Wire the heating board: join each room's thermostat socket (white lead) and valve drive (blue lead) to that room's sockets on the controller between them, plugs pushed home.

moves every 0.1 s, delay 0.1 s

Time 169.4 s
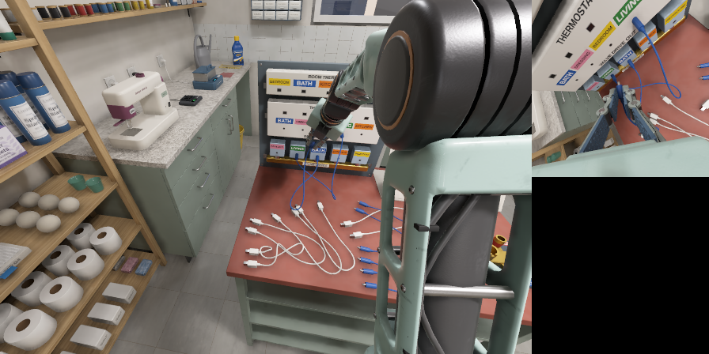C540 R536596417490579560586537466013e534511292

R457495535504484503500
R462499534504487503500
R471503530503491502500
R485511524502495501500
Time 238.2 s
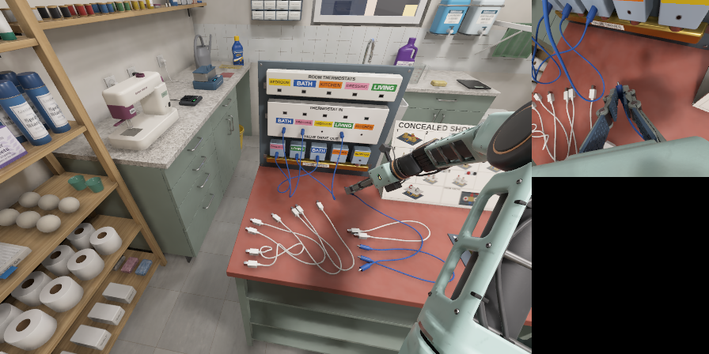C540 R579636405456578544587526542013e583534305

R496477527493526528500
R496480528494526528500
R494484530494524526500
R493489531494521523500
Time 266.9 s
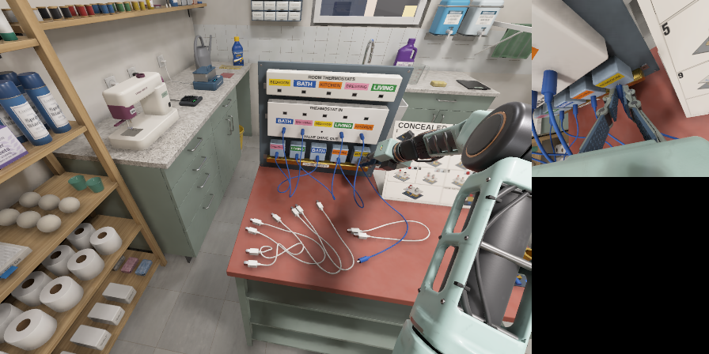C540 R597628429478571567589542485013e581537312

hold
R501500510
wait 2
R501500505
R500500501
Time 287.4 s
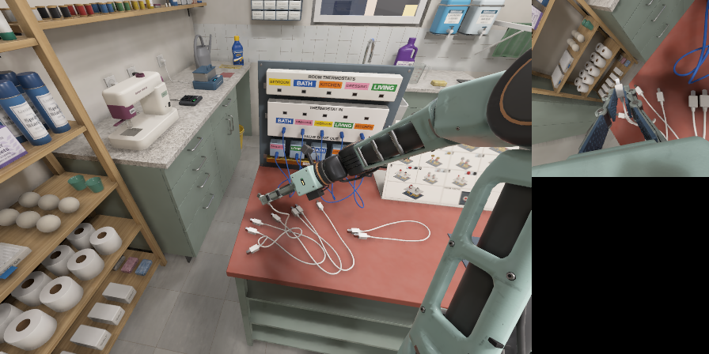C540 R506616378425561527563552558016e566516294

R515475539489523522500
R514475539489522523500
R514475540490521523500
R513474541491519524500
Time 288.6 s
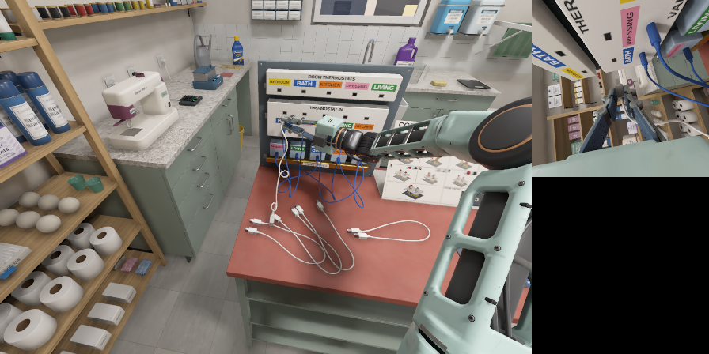C540 R520585430424503565504600499016e582538311

R501508511
hold
hold
hold
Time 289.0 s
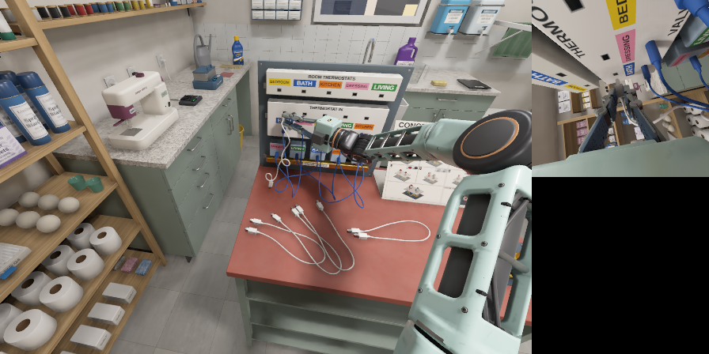C540 R521587434425500567500600500016e582541313

hold
R500500500
hold
R500500502
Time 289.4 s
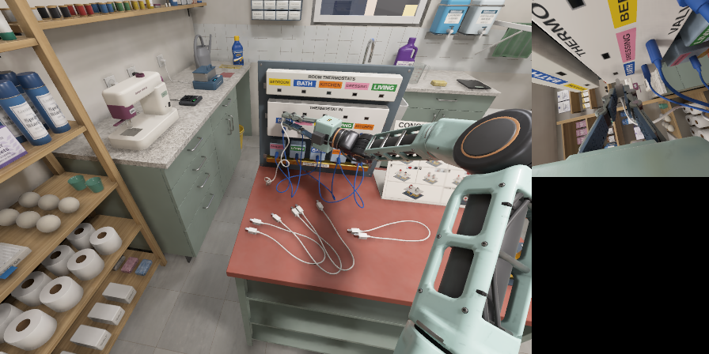C540 R521587434425500567500600500016e582541313

R501499507
R501499510499501500500
R501500511
R501500509
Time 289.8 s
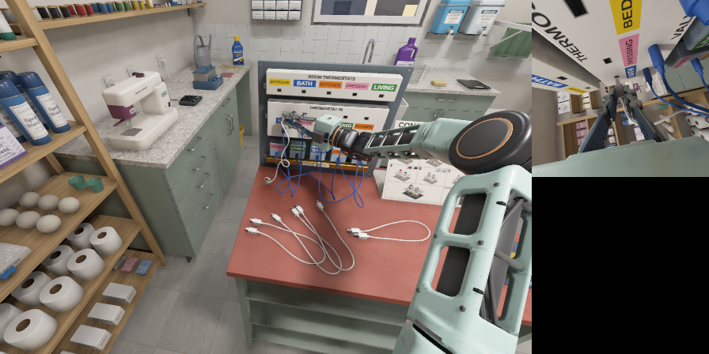C540 R521586437426501567500600499016e581543315

hold
hold
R501500497
R500500491
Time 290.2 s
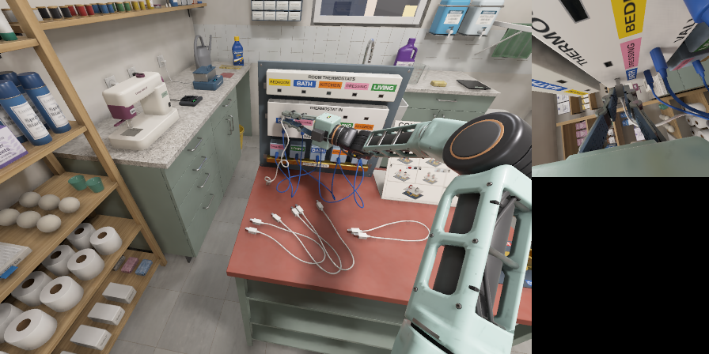C540 R521586438425501566500600499016e581542315

R498500491
R499499496
hold
hold
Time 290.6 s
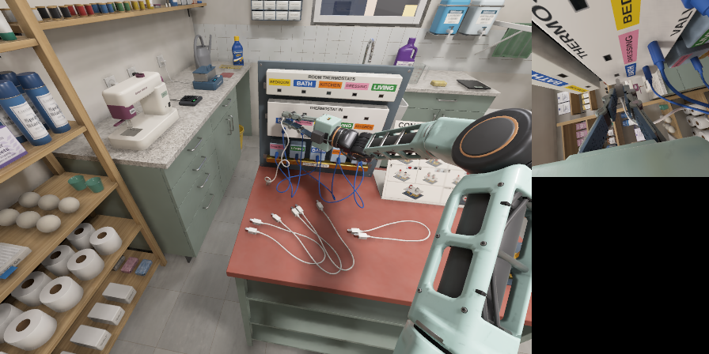C540 R521586435426501567500600499016e582541313

R501501503
R501502506
R502501509501500501500
R502500509
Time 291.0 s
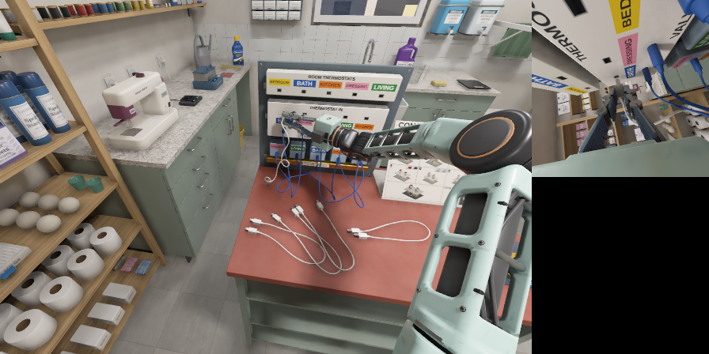C540 R521587437426501567500600499016e582543315

R501500506500500500500
hold
hold
R501501508
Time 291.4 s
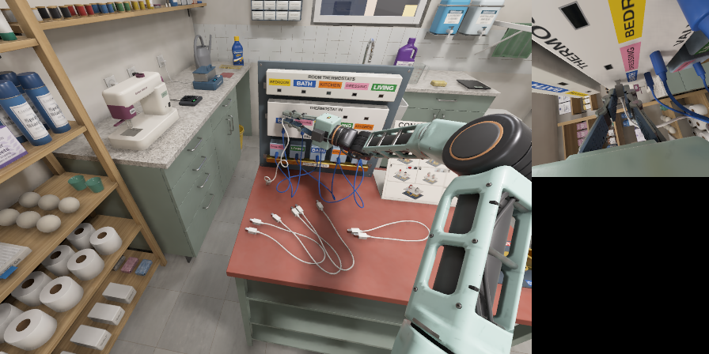C540 R522587439426500567499600499016e581544316

R502501514
R501501514
R501501512
R501501509500502500500
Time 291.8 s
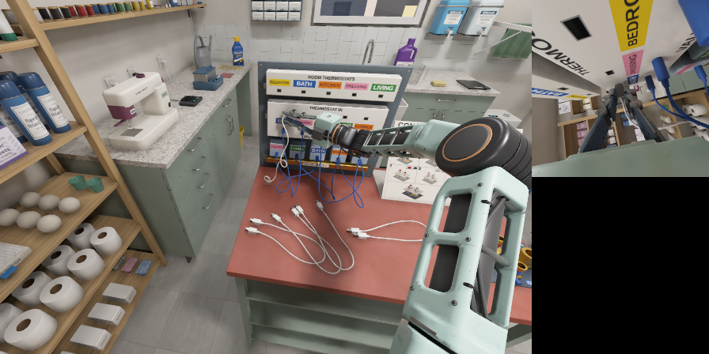C540 R522587442425500566499600500016e581546319

hold
hold
R500501508
R500501504
R499501499
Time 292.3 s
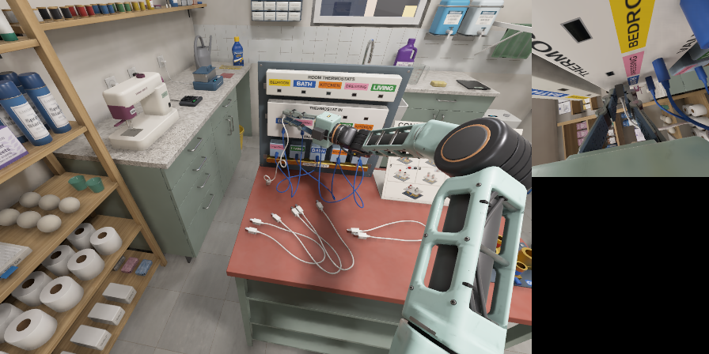C540 R522587442425500566499600500016e581546318

R499501498
hold
R500501499
hold
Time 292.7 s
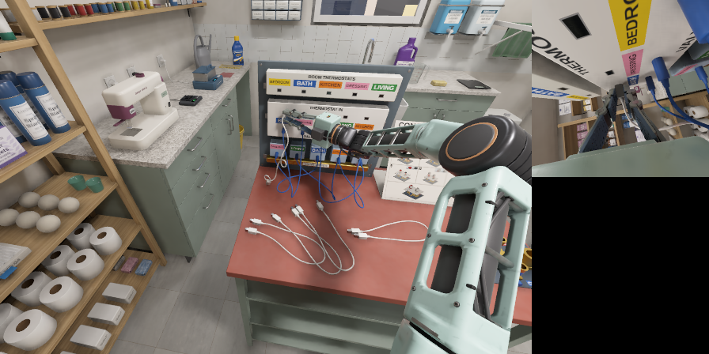C540 R522587441426500567499600500016e581545317

R500501499500500500518
hold
hold
hold
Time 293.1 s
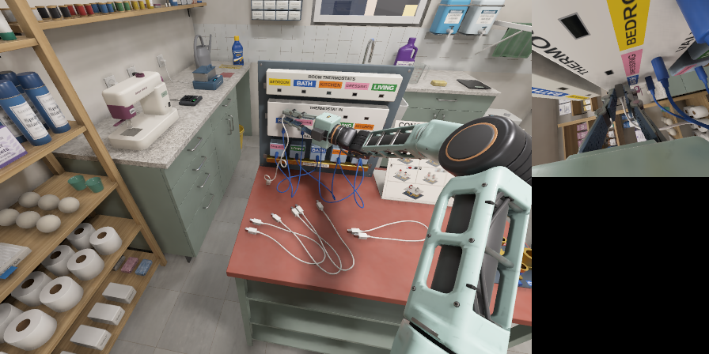C540 R522587441426499567499600500028e581545317

hold
hold
R502500498
R512499489
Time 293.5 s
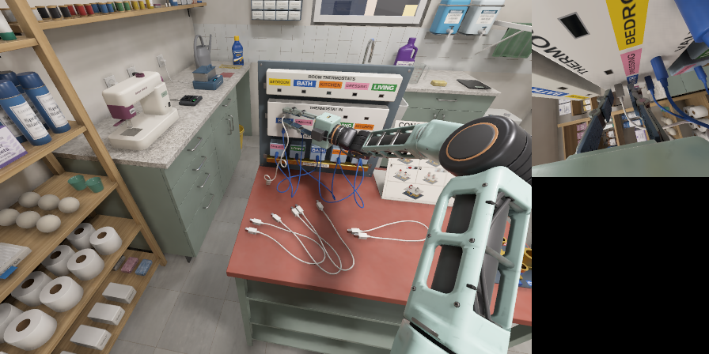C540 R522587440426500567499600500034e582545317

R523500479501499499500
R526502469501496494500
R520507464501491487500
R502511467503486480500
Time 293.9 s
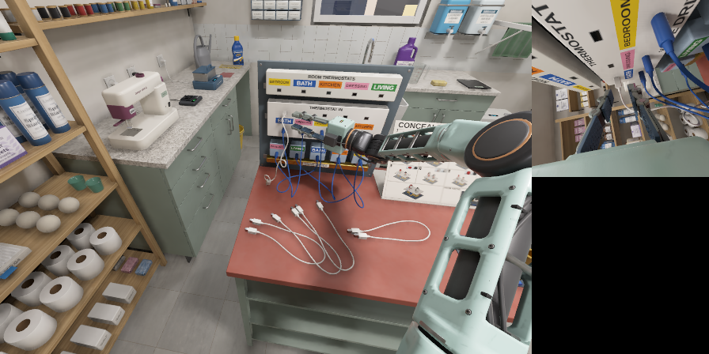C540 R532588428422506563509600502034e585538309

R486516475503483475500
R478518481503481472500
R479516484504481471500
R481515487504481472500
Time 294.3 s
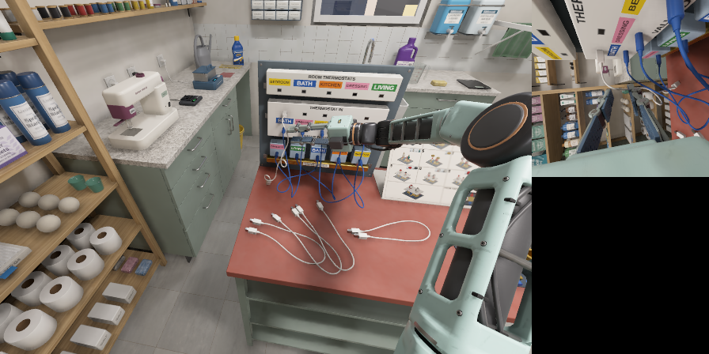C540 R525595418417536542545588515034e576533310

R481514489503481472500
R481515491503482472500
R482514492504482472500
R483514493504482472500
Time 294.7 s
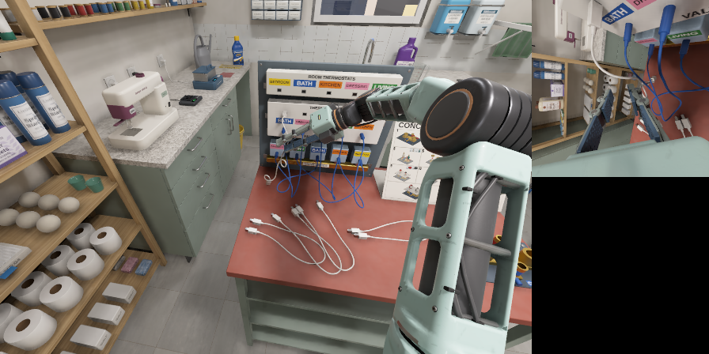C540 R516602414429567523570562536034e562530314

R484514495503483473500
R485514496503483473500
R486515497504482472500
R486515498504482473500
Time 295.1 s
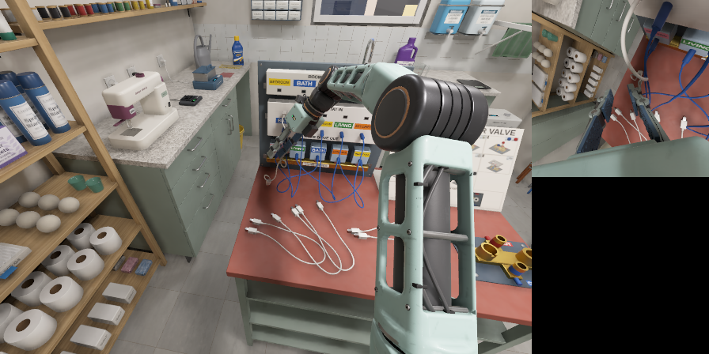C540 R510608412458590512576528559034e546530318

R486516499504483473500
R487517501504483473500
R487517502504483473500
R488517503503483474500
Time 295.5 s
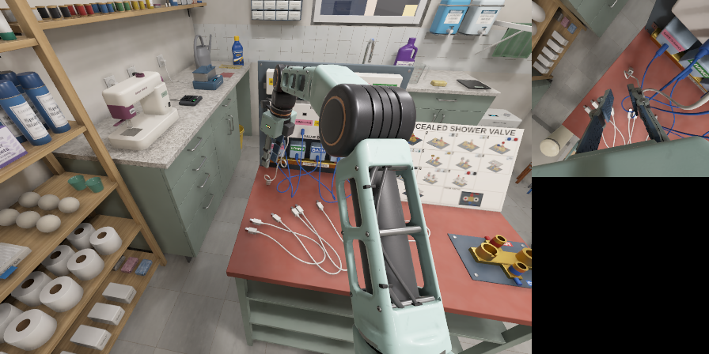C540 R504615413494599511562495578034e529534320

R488518504503483473500
R488519505504483474500
R487519506504483474500
R488521507504483474500
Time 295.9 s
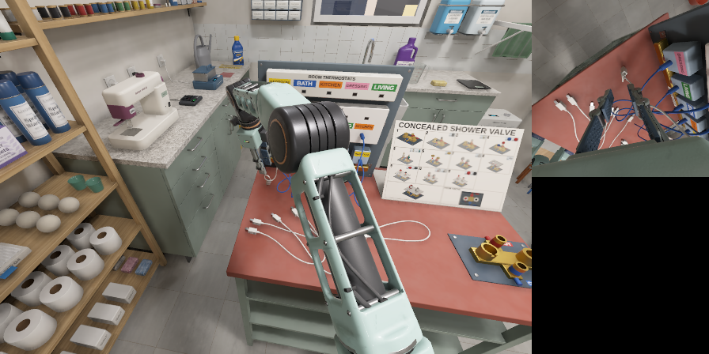C540 R498623415529594519532471590034e511542321

R488523509504484475500
R489525510504484476500
R492525511504486478500
R500525510503490485500
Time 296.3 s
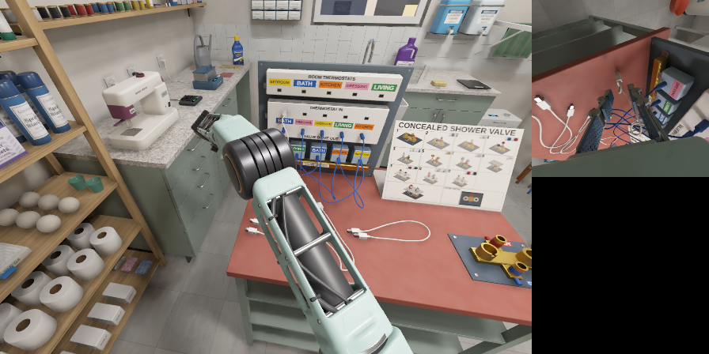C540 R494634419554577534498461592034e496554321

R507522509501495492500
R508513505501498497500
hold
hold
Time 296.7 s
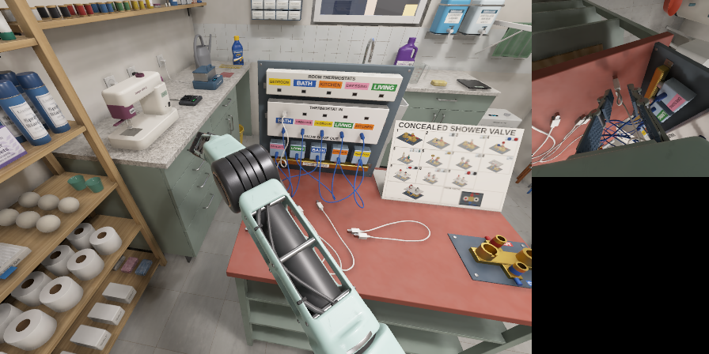C540 R496640421558572538490460591034e493558322

hold
R502507501499501500500
R504513501498501499500
R506516503
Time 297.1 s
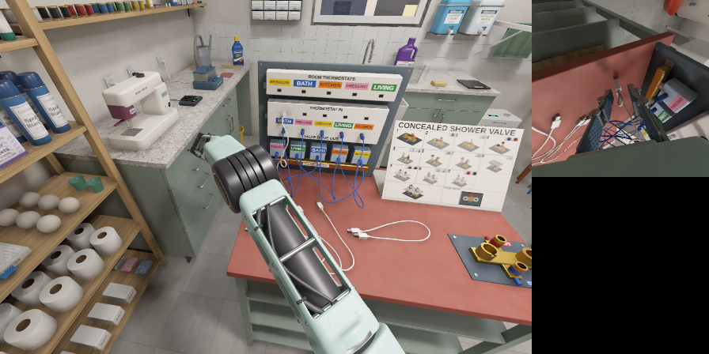C540 R497643422559572537491461592034e493561323

R508516505
R509514506500500500500
R508512505
R504506503
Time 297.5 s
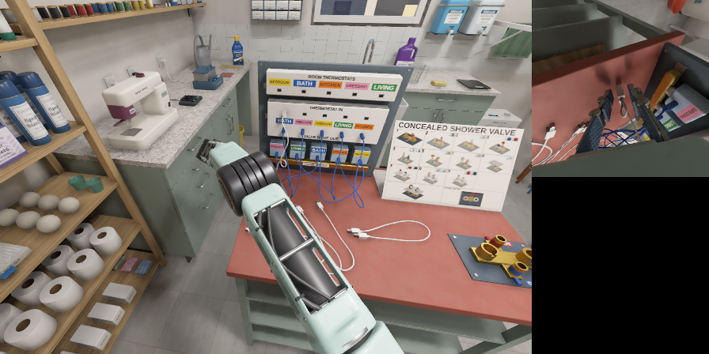C540 R500649424559572536491462592034e494565325

hold
hold
R500500499500500500466
hold
R500500500
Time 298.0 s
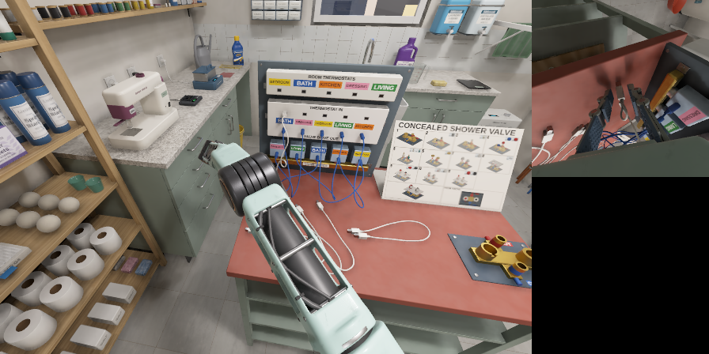C540 R500650424559572536491462592033e494565325

hold
hold
hold
hold
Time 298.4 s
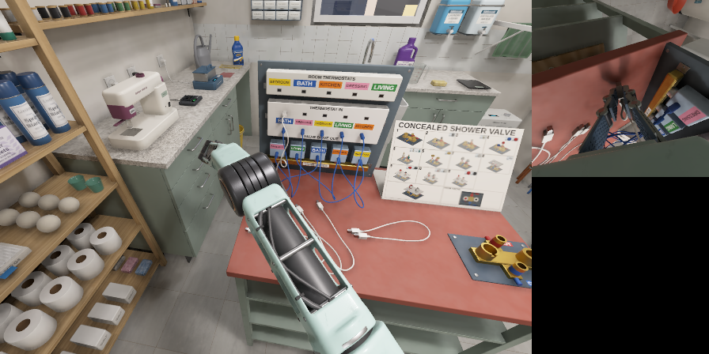C540 R500650424559572536491462592013e494565325

hold
R500485499
R501468499500501501500
R501454499503505506500
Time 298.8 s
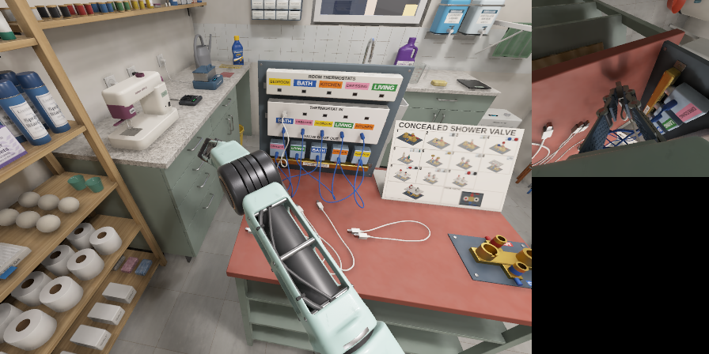C540 R501643424559572536491461592013e495561324

R501450500507510511500
R501448500511514515500
R502450500513516518500
R503452501514518520500
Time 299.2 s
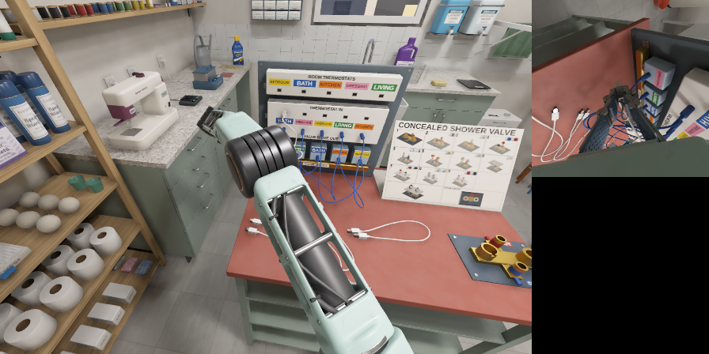C540 R501621424549579537518449584013e502546319

R503453501514520521500
R503454502515520522500
R505456502516520522500
R506456502516520522500
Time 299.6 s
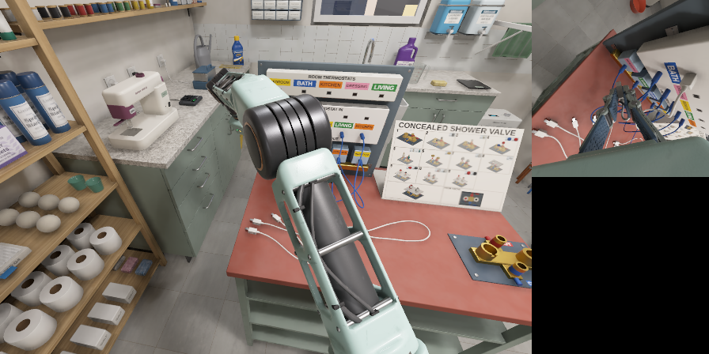C540 R502600425534583543559445559013e510532312

R507457502515520523500
R509456502515521523500
R512457502515520522500
R518457502516520522500
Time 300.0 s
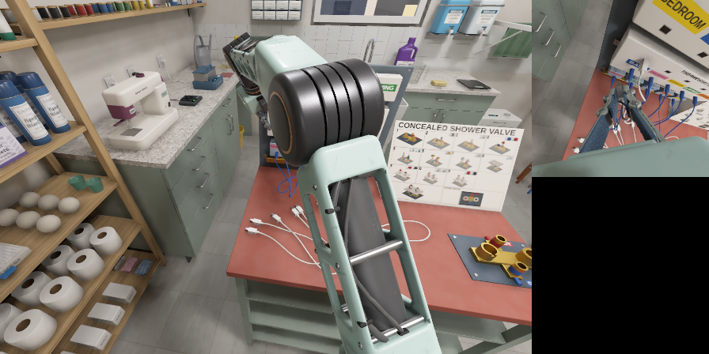C540 R506581426520582554589462525013e517521303

R524460502515519521500
R533465502514518520500
R540471504513517518500
R541477507510513514500
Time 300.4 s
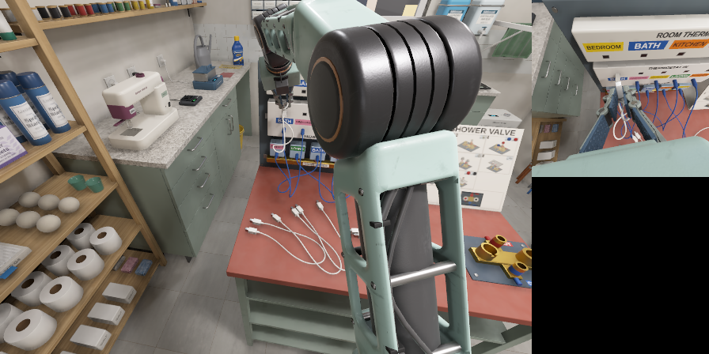C540 R520565427513573567599489492013e525513293

R535483510507509510500
R523496514504505505500
R511508515
R503509510
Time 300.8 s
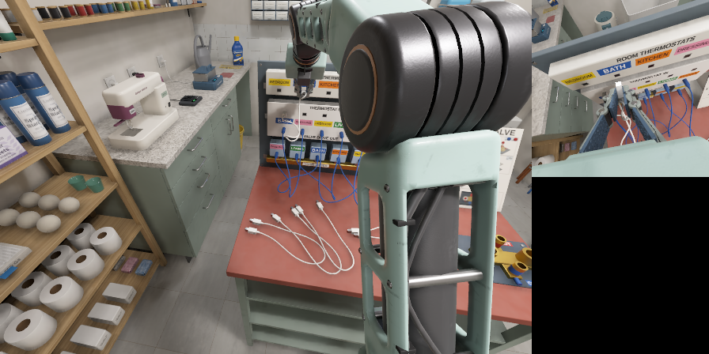C540 R531562432512570570599500483013e529514295

R500503503
hold
hold
hold
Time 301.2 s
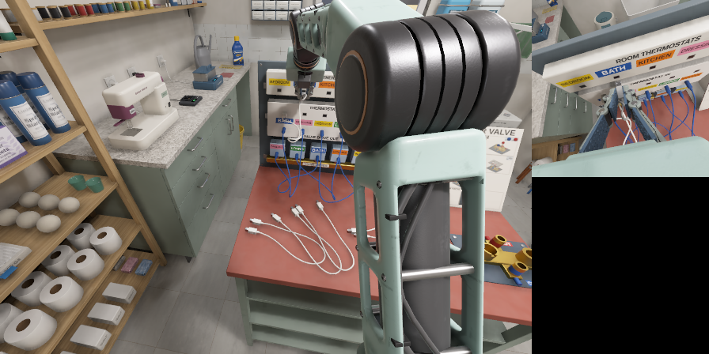C540 R531563433512570570599499483013e529514296

hold
hold
hold
R500499503498500501500
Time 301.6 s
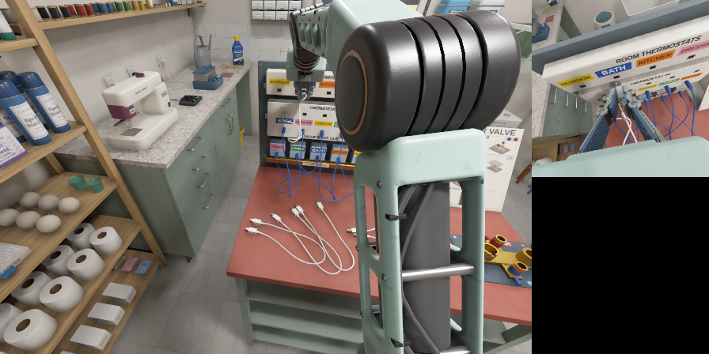C540 R531563433512570570599499483013e529514296

R500498505496500502500
R501499506497499502500
R501501506
R501500507
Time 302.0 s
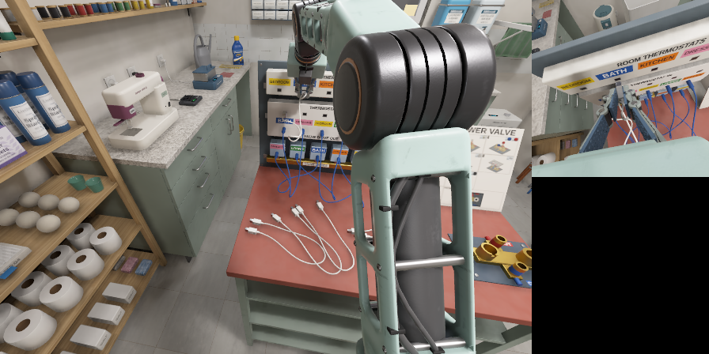C540 R532563435510573567599501484013e530516300

R500500509
R501500507
hold
hold
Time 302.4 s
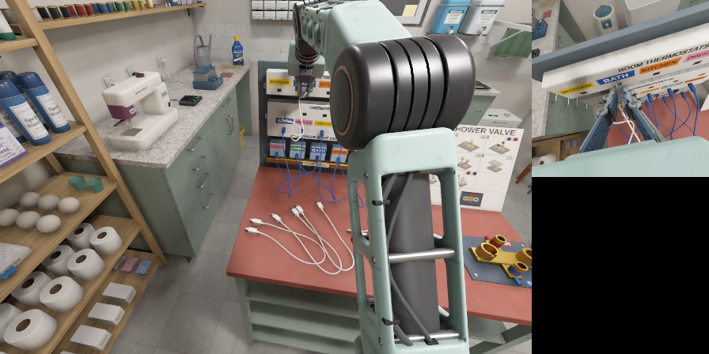C540 R532563438510573567599501484013e530518303

R501501508
R502501514
R501501514
R501501511501500500500
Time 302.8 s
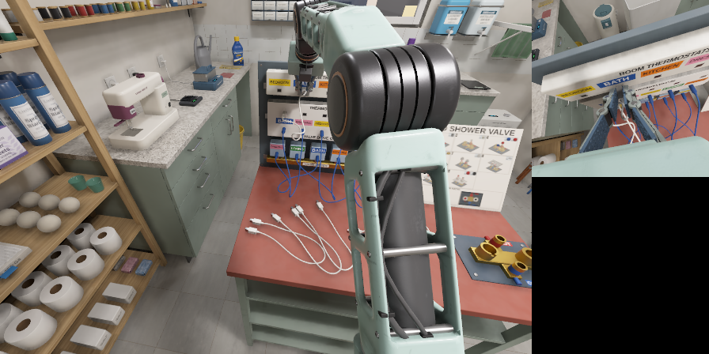C540 R532563441510574567599501484013e530521307

hold
hold
hold
hold
R500501504
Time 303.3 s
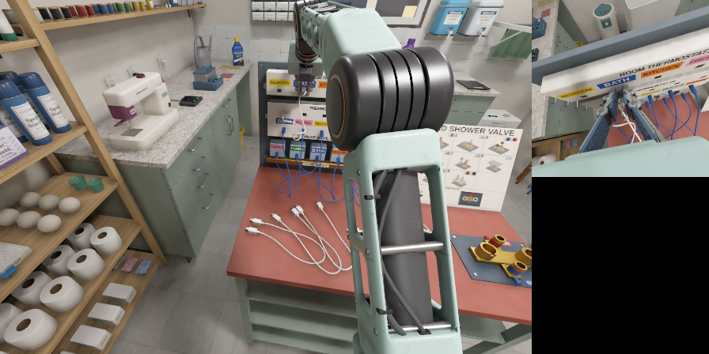C539 R532563441510574566599501484013e530521308

R500501500
R499501499
hold
R500500499
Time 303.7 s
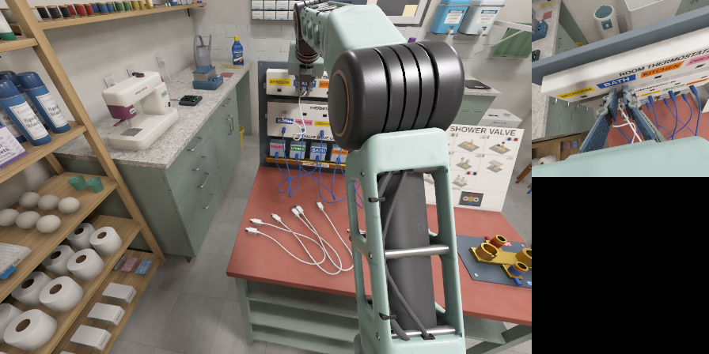C540 R532563440510573568599501484013e530519305

hold
R500500499499500500510
hold
hold
hold
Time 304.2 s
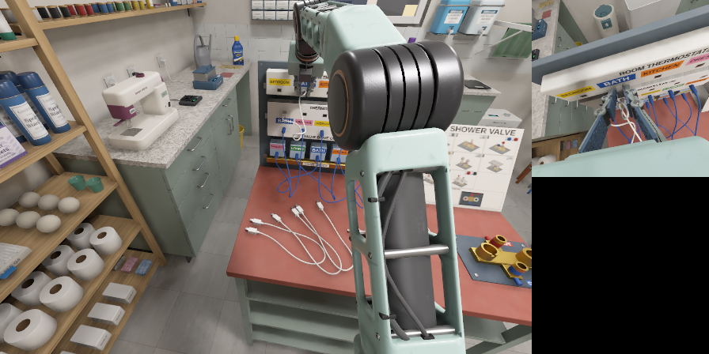C540 R532563439510574567599501484023e530520305

R500498499
R499488490
R499479479501500500500
R506479466
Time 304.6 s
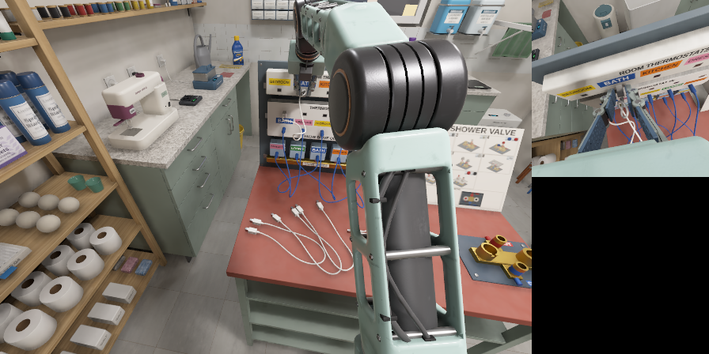C540 R532559436510573567599501484023e530516300

R517487457499499500500
R527501455498497500500
R533514456497495501500
R533524458496494501500
